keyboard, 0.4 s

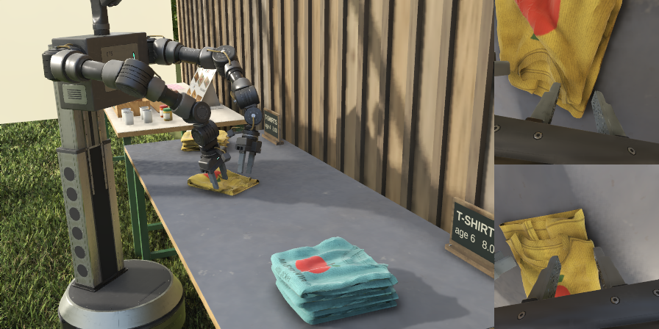R -119 626 1859, 19 94 28, -54 34 -77, 48. L -30 625 1977, -19 94 -27, 55 33 77, 46. Base. Camera 673, -1 29 96, 100 3 0

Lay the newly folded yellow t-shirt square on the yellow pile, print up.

R> a1 f21 x6 L> f21 x6
